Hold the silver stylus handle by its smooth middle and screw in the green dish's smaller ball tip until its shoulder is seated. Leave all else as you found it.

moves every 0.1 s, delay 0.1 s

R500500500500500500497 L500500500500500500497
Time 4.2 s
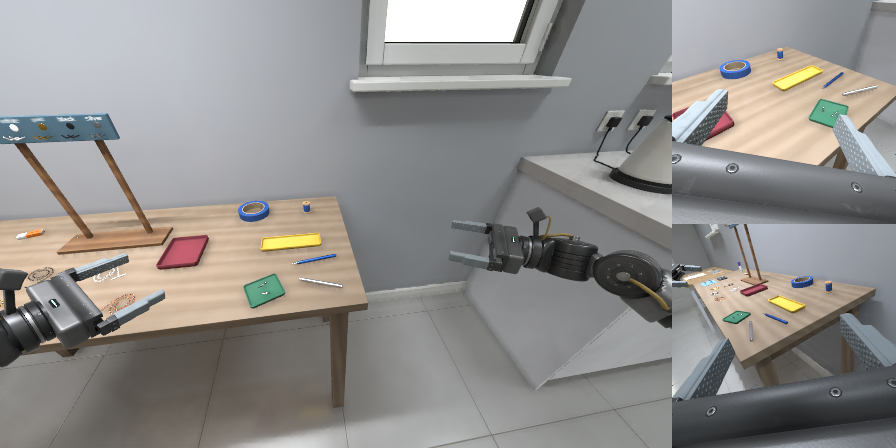C536 R567593362409509540540497592110e646593271 L407591332550520584580525446110e340575218

R496500500500500499500 L502501501499501501500
R490501500499500497487 L505502503498502502488
R477504499498499493500 L512504506496504503500
R465507499496499489490 L519507510494507505487
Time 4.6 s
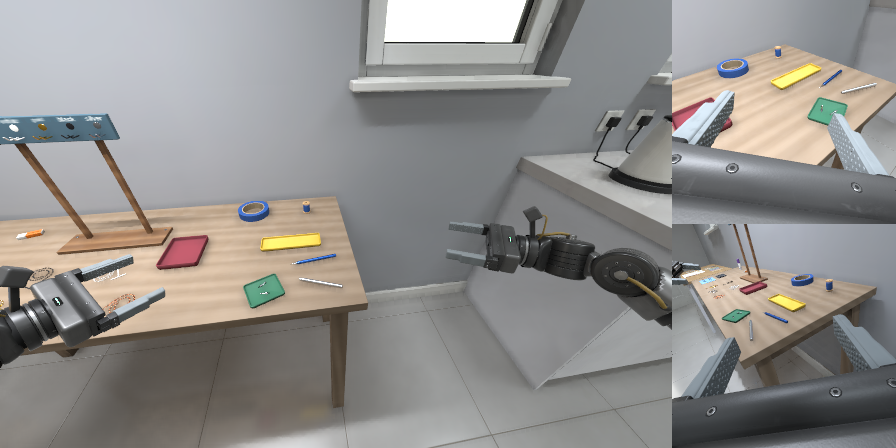C536 R564593362409511540540496592097e646593272 L408591333551523583579526445098e341577220

R454508499495498486500 L526510514492510507500
R449509499494498484489 L532512517490513509488
R447510499494498483500 L535513518489514510500
R446510499494498482489 L537513518489515511487
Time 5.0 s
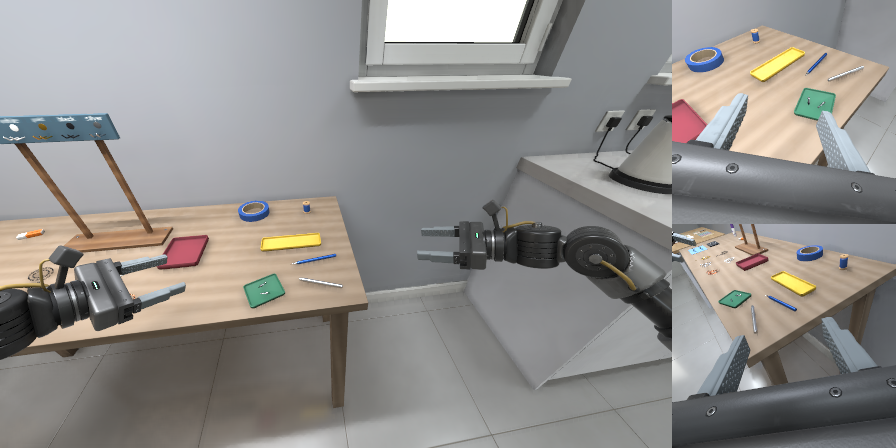C536 R546597362412531536536496593076e641593283 L419595338559536572568526431073e344587235

R447509498494498482500 L536513517489515510500
R446508498494497482490 L536513517489516510488
R446509498494497482500 L535512517489516510500
R448509498494497483489e449472554 L534512516489516509487
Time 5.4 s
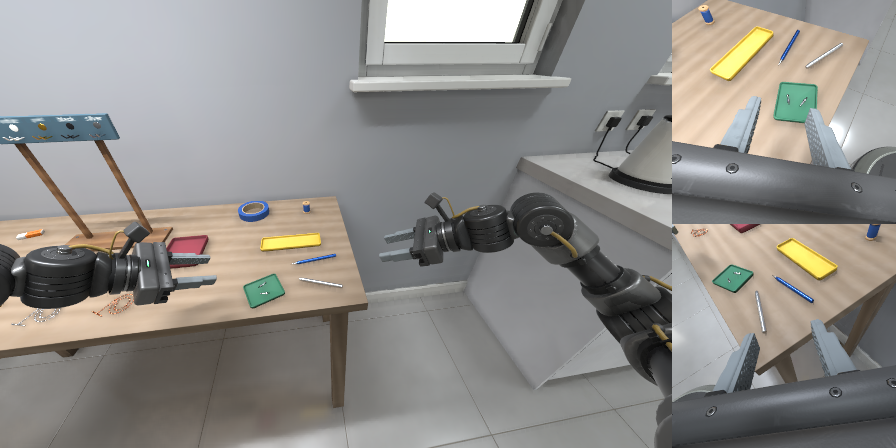C536 R525600361421553530532495595055e626592305 L433600345566554552548523416047e352589262

R447508497494497483500e450459550 L534513515489516509500e528478554
R449508498494498483488e449449545 L531516513489516508500e525470546
R449511497493498482500e442447541 L526520510490516508500e524468540
R451516497493497481500e438447534 L520526506490516508500e524472534
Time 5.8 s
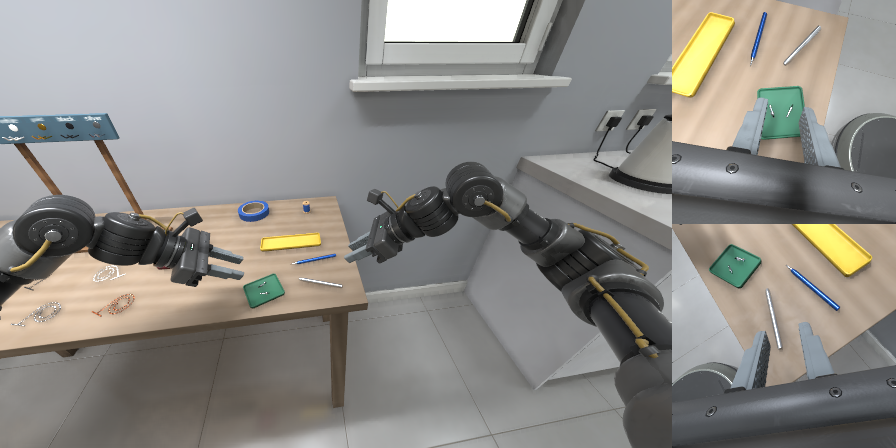C536 R504604360434572522528496596032e606578325 L445606351568567528526514404034e363582283

R461526497493497481500e441455525 L515529502491515507500e522476528
R474537498494497482500e448467516 L510530500491514506497e521480523
R488538499495498486500e463479509 L505524498493510504500e516487517
R496528500496498491500e477489505 L503517498496507503500e510491509
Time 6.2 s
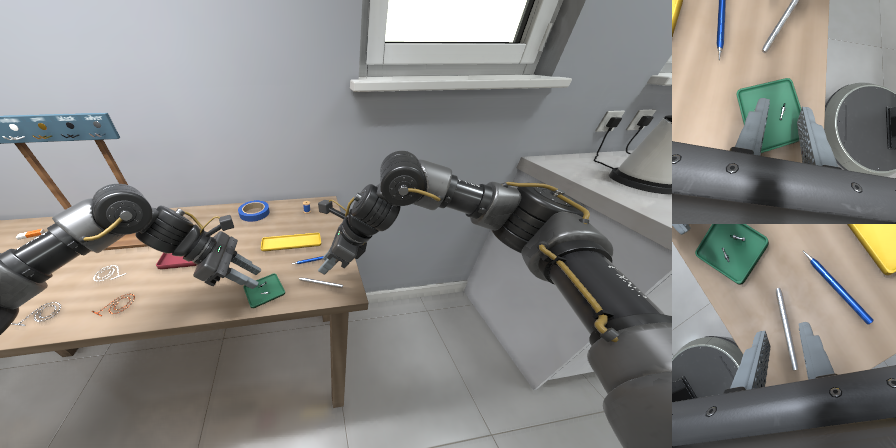C536 R491615360453588512523499597032e584561335 L451617351566575506506503400031e373572295

R500515500498499495500 L501509498
L501504499499501501500
R501502499
hold
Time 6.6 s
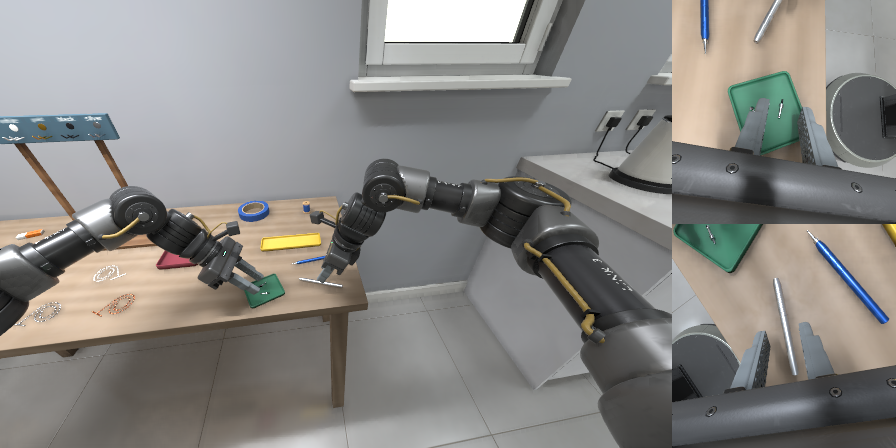C536 R490621360459591509522500598032e577558337 L451621351564577501501500400031e375570298

hold
R499502500500500500497 L501502500500500500496
R497506500500500500492 L503506500500500500483
R495513501 L508512500
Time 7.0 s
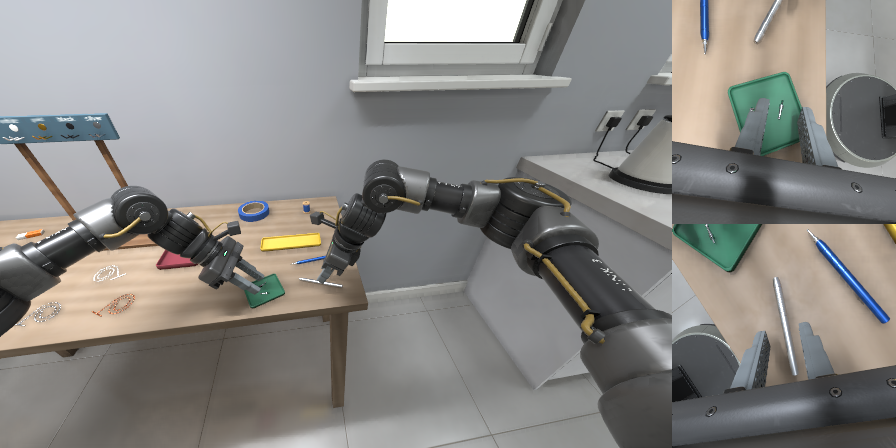C536 R490622360459591509522500598028e577558337 L452621351564577501502500400031e375570298

R495518502 L510515501
R495517502 L510515501
R496513501 L507512500
R497508500 L505508499
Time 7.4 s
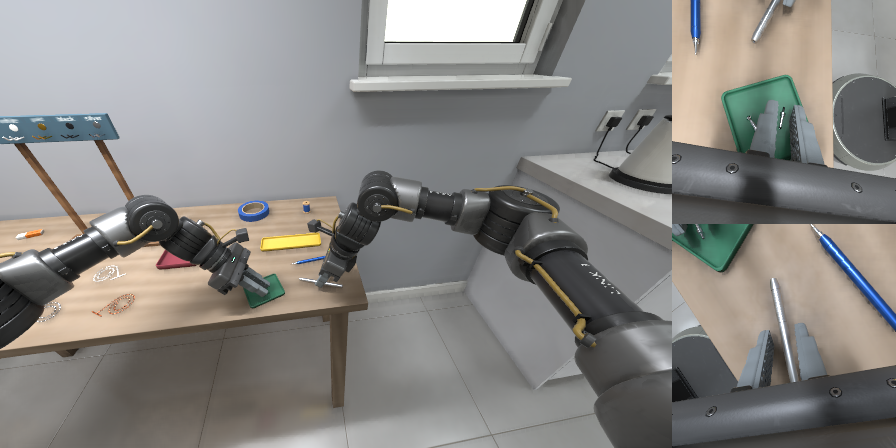C536 R488628360459591509522500598024e575562337 L455627351564577501501500400014e377573299

R498505499 L503504499
R499502500 L501502500
hold
hold
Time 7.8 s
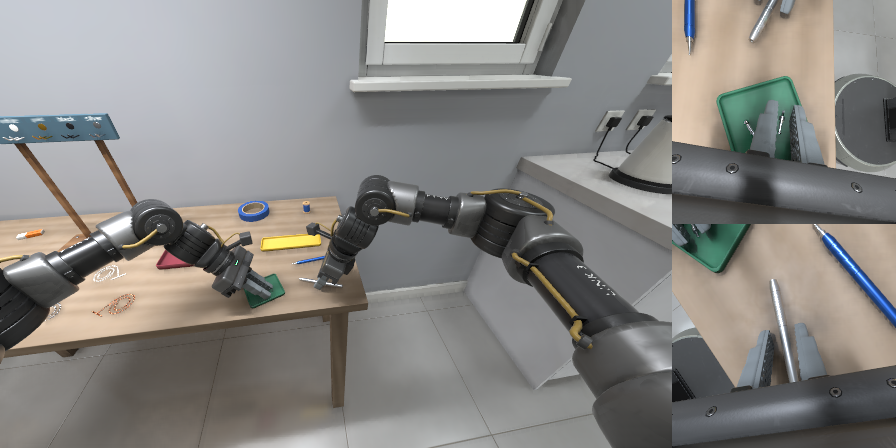C536 R488630360459591509522500598024e574564337 L456628351564577501501500400014e378575299

R500500500500500500476 L500500500500500500486
hold
hold
hold
hold
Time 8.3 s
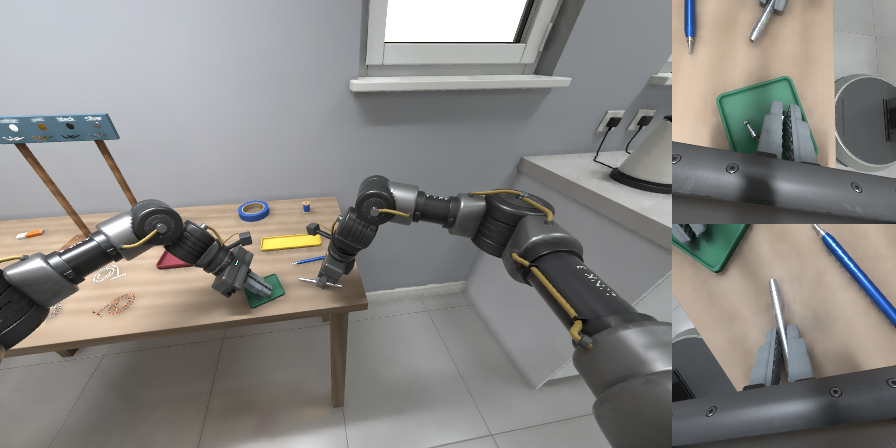C536 R488630361459591509522500598009e574564337 L456628351564577501501500400005e378575299

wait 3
R500498500 L500495500
R500494500 L500490500
R500488500 L499481501498499499500
R500484499 L499475501495498498500
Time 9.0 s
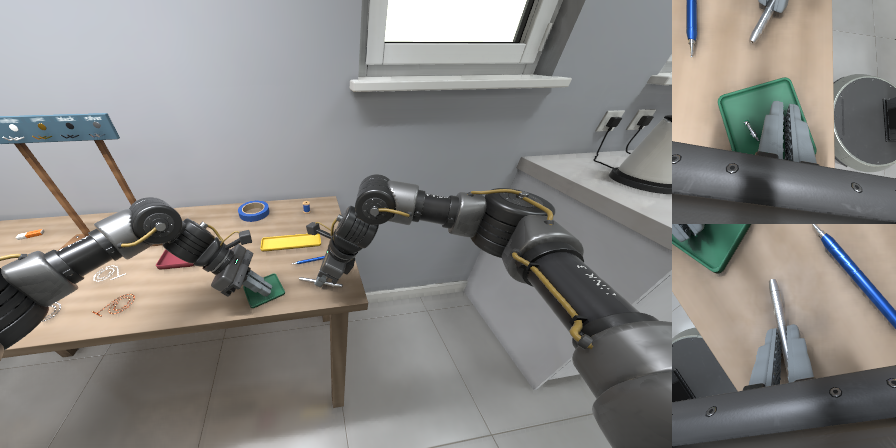C536 R488629360459591509522500598009e574563337 L456627351564577501501500400005e378574299

R498481500502498500500 L498474502490496496500e503483505
R496479502504495501500 L498478503486494494500e504482506
R493479503506491502500 L497482504483493494500e506479507
R492480504507490502500 L497482504482493494500e508480509
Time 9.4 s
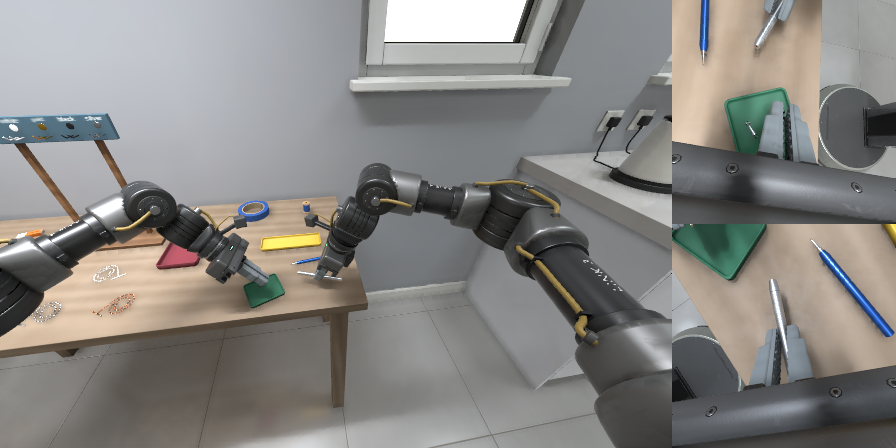C536 R487622361458590510519498598009e574559337 L455618352568573495506488401005e379568301

R491481504508489502500 L497482504481494495500e513479510
R491481504509489502500 L497481504481494495500e515479509
R491481503509489501500 L496482504481494496500e516478510
R491481503509489501500 L496481504481494497500e519478511
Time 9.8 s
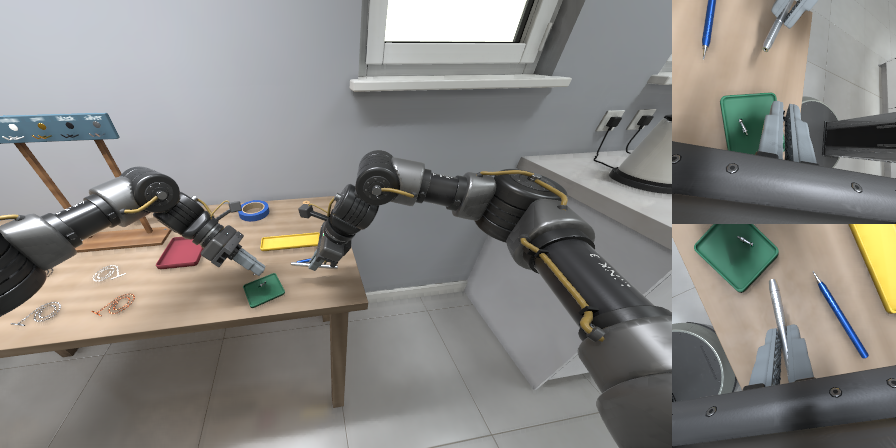C536 R484614362454588513505488599009e574555337 L454610354574565484513463408005e383559304

R491482503509489501500 L496482503481495497500e524479511
R491482504510489502500 L497481504480496497500e528476514
R491481504510490502500 L497481504480496497500e531477513
R491481504510490501500 L497481505480496498500e531480512
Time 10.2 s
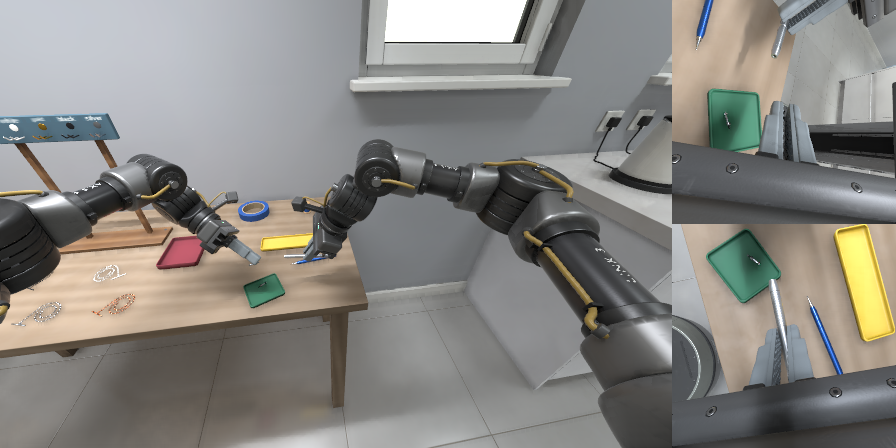C536 R480607364451585517491475596009e573551337 L453603355578556474517440422005e392551309

R491480504509490501500 L496481504480496499500e530485511
R491482503510490500500 L496481504480497499500
R492482504510490501500 L500483505483498499500
R491482504510490501500 L506486506485499499500e518503506
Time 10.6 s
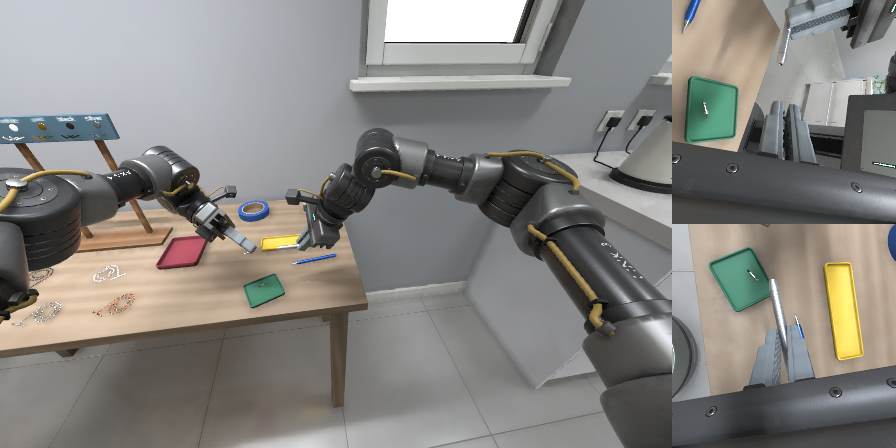C536 R477600365447582521479463590009e572547337 L451596357581547464520421442005e403544313

R492484504508491500500 L513492508491499500500e513505505
R493486502507493500500 L518497508e510506505
R495490502506495500500 L517499507499500500500e507505503
R498494501504497500500 L512499505
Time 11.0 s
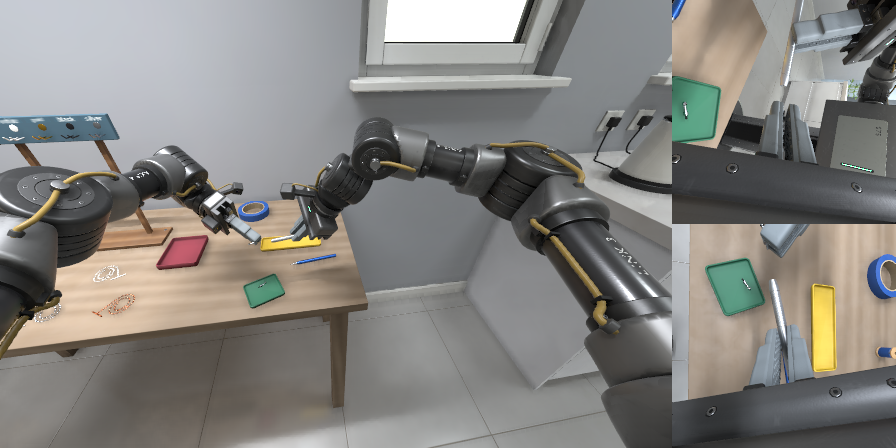C536 R473594367444579524468453582009e571543336 L455592360581541459520414453005e410546315

R499497501 L506499503
hold
hold
hold
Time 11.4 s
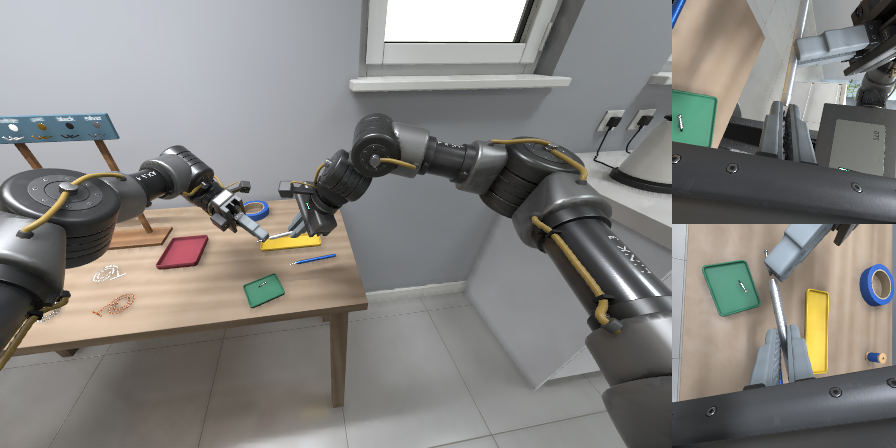C536 R473592367443579525466450580009e571542336 L458592361581541458520414454005e411546315

hold
L501500500
L501500501e497500499
L502499502501501500500e497500500
L502499502
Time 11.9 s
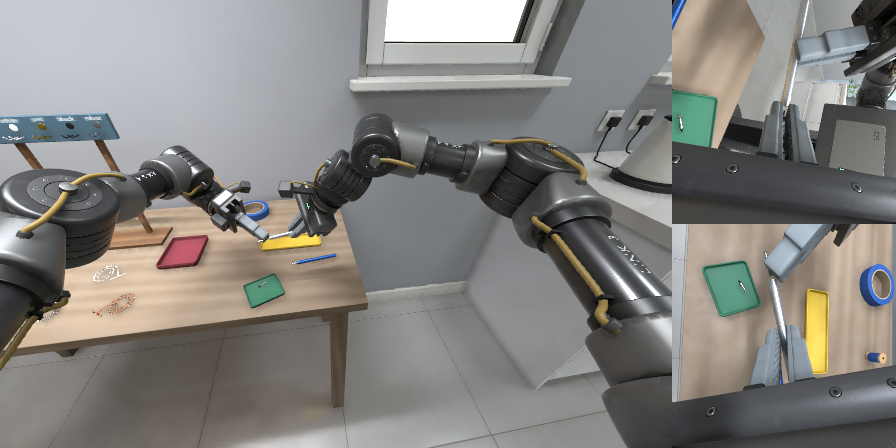C536 R473592367443579525466450580009e571542336 L458592361581541458520414454005e411547315

L503499501
L503500501
L503500501
hold
